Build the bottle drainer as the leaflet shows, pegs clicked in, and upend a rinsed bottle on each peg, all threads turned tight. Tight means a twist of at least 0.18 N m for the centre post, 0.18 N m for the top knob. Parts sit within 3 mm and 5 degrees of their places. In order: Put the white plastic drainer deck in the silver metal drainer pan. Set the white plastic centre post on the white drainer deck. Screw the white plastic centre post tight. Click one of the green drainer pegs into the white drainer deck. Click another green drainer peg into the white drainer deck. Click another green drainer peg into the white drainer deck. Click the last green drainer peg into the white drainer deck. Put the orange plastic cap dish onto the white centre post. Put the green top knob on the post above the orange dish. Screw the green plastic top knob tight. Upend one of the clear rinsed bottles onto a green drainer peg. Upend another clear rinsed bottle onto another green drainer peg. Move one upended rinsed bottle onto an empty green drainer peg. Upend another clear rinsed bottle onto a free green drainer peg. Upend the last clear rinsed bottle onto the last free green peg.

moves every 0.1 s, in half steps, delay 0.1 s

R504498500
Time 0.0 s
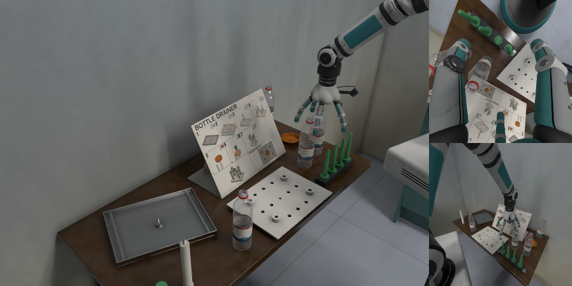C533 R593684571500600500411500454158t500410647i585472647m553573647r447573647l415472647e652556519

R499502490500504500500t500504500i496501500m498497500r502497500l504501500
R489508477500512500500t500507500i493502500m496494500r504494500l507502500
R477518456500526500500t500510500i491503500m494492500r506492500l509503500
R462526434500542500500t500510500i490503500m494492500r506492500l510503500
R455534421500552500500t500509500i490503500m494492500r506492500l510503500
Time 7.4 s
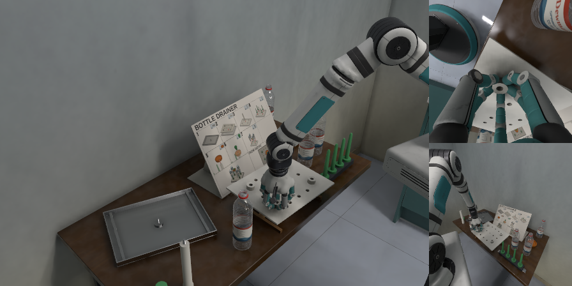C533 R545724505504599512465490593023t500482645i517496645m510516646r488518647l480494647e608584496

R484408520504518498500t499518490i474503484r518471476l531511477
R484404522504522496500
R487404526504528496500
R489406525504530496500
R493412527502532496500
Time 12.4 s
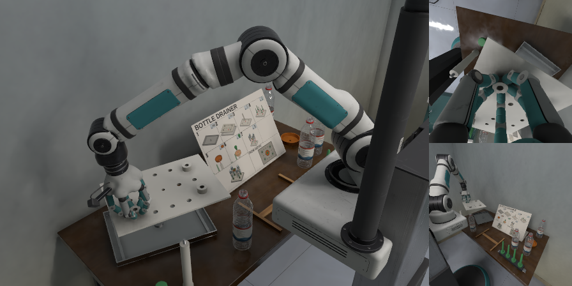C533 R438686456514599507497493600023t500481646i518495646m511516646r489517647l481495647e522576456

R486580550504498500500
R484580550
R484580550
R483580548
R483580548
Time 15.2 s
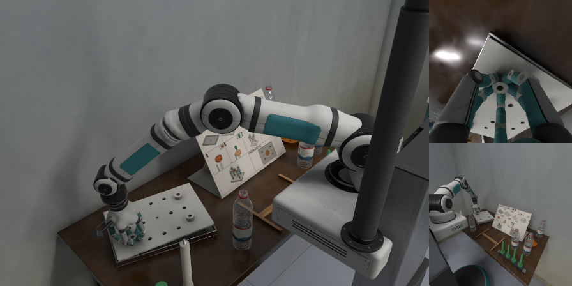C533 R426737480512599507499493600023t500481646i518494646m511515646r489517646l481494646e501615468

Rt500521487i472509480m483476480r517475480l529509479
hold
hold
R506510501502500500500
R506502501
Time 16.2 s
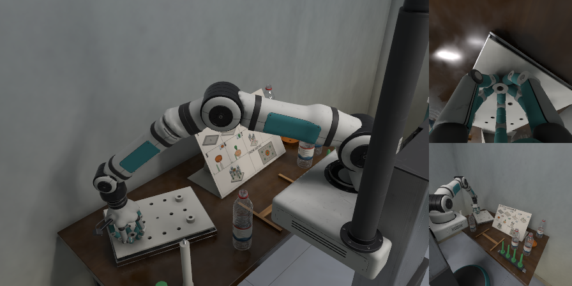C533 R426735480512599507499494600023t500482645i517496645m511516646r489518647l481495647e501613468

hold
hold
R504494502
hold
R504494500504500496500
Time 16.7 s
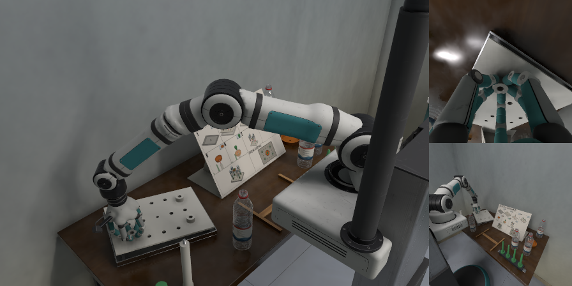C533 R426733480512599506499494600023t500482645i517497645m511517646r489519647l481495647e502612468

R504496500505500495500
R502498500507500495500
R502498502509500493500
R504506502t500519489r519472477l530510479
R504514500506498497500
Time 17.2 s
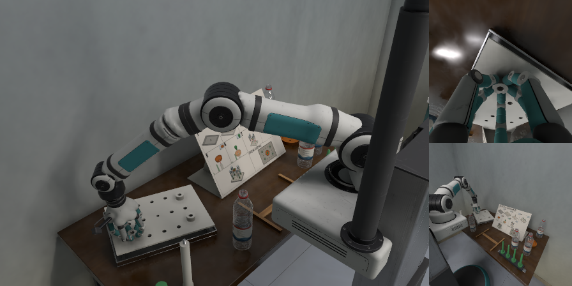C533 R426733481515598509499491600023t500482645i517497645m511517646r489519647l481495647e501614467

R504518500
R504518500
R504518500
R504516500
R506512499i473505482r516473479
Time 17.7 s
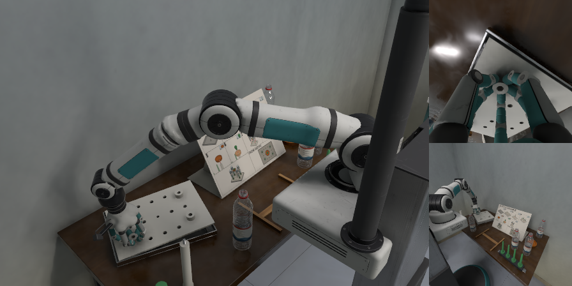C533 R426739481516598512498489599023t500481646i518497645m512515646r492519646l481494647e500619467

Ri473503482m483477481r512472479l529513478
R504502502
Rr511471479
R504504502498500500500t500516491i479503488m486482487r510477485l523510485
R504502502t500506497i492501497m495494496r504492496l509503496
Rt500499500i501500500m501500500r501500500l500499500
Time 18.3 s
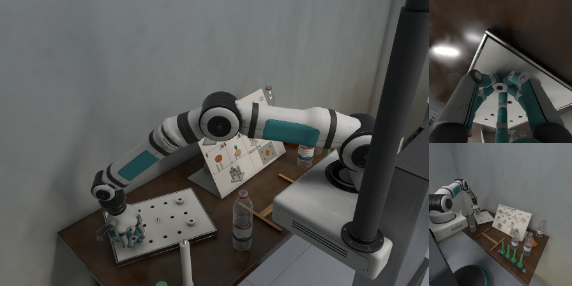C533 R426740481516598511498490599023t500481646i518498645m512515646r492519646l480494647e500620467

Rm501501500r500501500
Rt500499500l500500499
Ri501500500m500501500r499500500l500500499
Rt500497500i502499500m501502500r498502499l498500499
Rt500495500i504498500m502503500r498503499l497500500
Rl497500500
Rt500495501i504498500m501501500r499501500
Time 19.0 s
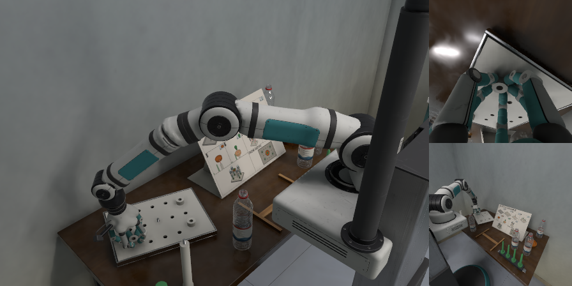C533 R426740481516598511498490599029t500478645i520497645m514518646r491522646l477493647e500620467

R504498500l500499500
R504484500i503499501
R506468497500498502500t500493501i504498501m502502500r497501500l497499500
R508446497500488502500t500496501i503497502m502503501r495501501
R511430493498474502500t500498501m502504501r495500501
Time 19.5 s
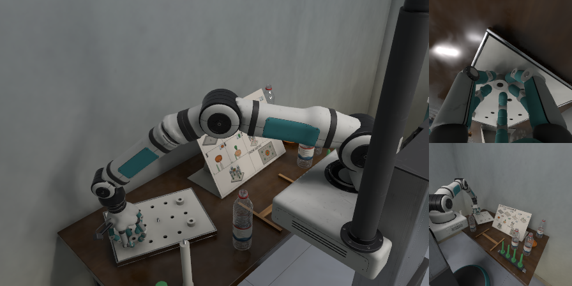C533 R426737481515598511497490599035t500473646i524495645m515519646r489524646l475492647e500616467

R524418483496456502500i502498501r496500500
R539412471496442502500t500501500i501498500
R548412464496438502500
R554416460494438503500r499500500
R559424455494438501500
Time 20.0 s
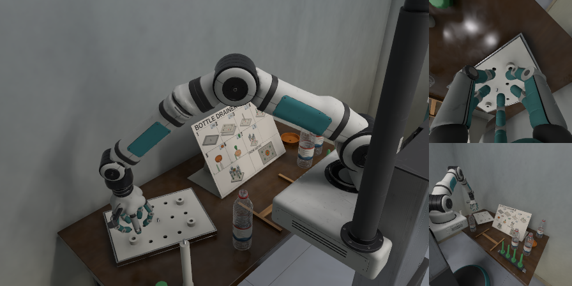C533 R433715475507599513456491589041t500471647i527491646m517523647r484524646l472491647e510591463

R563428452494436501500
R564432448494434499500
R566436448494434499500
R568442446494432497500
R568444446494428497500
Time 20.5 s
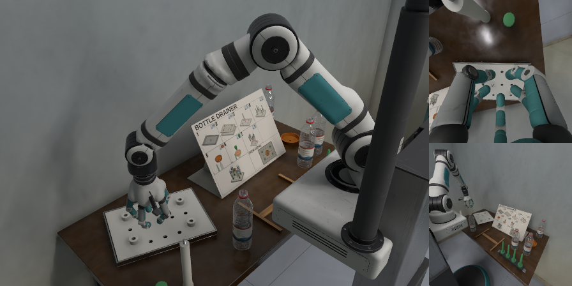C533 R452695460498600509409494541041t500471647i527491646m517523647r483524646l472491647e534565457

R566446446491428495500
R564448446493428495500
R560450449493428495500
R557454451495432495500
R544464463497450494500
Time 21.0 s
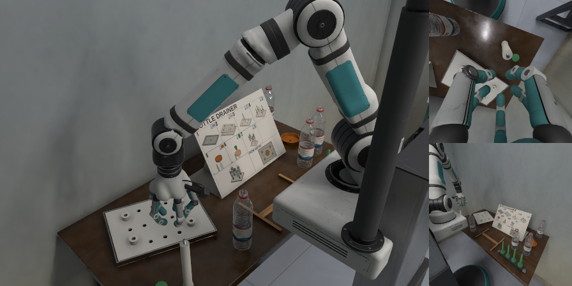C533 R467682446497600502402498479041t500471647i527491646m517523647r483524646l472491647e549556455

R529476476498470496500
R513488488498486496500
hold
R502498502
hold
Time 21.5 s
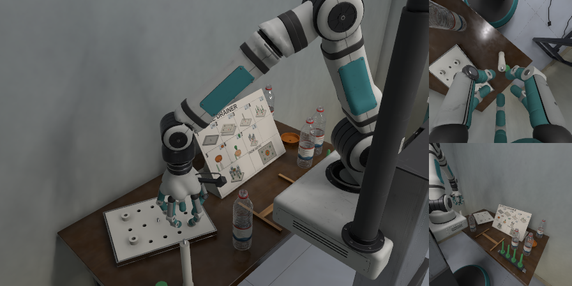C533 R474676440500600500411500454041t500471647i527491646m517523647r483524646l472491647e555554454

R502500502
R502510500
R504522500
R506540497500498500500
R506552497
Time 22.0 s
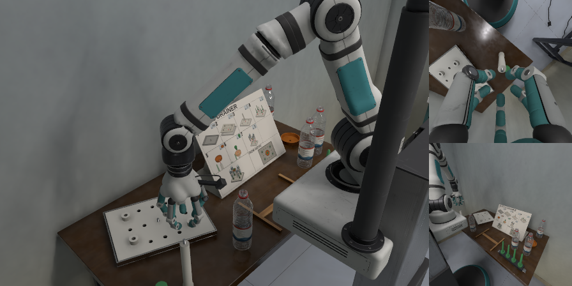C533 R474680440500600500411500454041t500471647i527491646m517523647r483524646l472491647e552555454

R506544497
R504528500
R504512502
hold
hold
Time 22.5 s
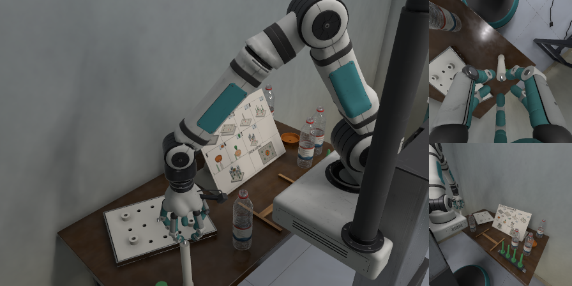C533 R475689439501600500411501453041t500471647i527491646m517523647r483524646l472491647e548557453

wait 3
R502498500
hold
hold
R496512500
R490528499
R492544499
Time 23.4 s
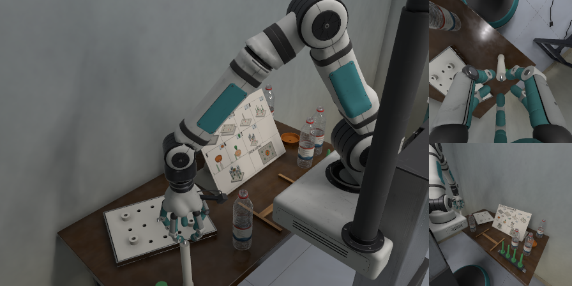C533 R474690439500600500411500453041t500471647i527491646m517523647r483524646l472491647e547557453

R496556498
R502564500
R504562502
R504548502
R502534502
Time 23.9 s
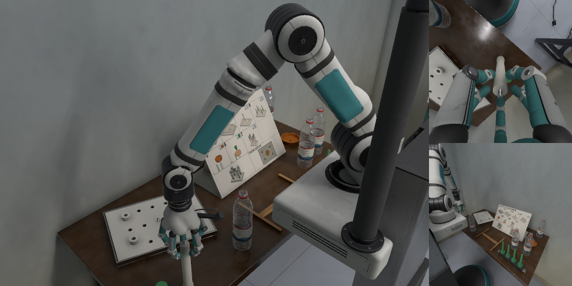C533 R473706439501600500411501453041t500471647i527491646m517523647r483524646l472491647e536564451

R502518500
hold
hold
Rt500502500i499500500m499498500r500499500l502501500
Rt500505500i496501500m497495500r502496500l506502500
Rt500505500
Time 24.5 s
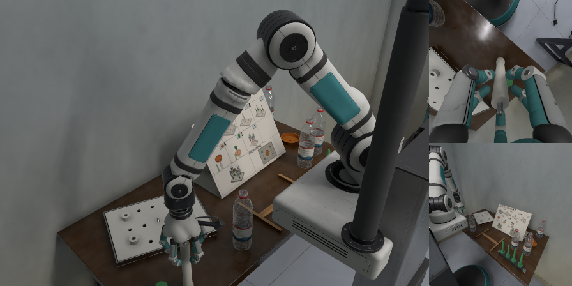C533 R473711439500600500411500453041t500472647i527491646m517523647r483524646l473491647e533566450

Rt500505500i496502500m496495499r503497500l506502499
Rt500505500i496502500m496495499r503497500l506502499
Rt500505500i496502500r503497500l505501500
Rt500505500i496501500m497496500r503496500l505501500
Rt500501500i496501500m500501500r503496500l502500500
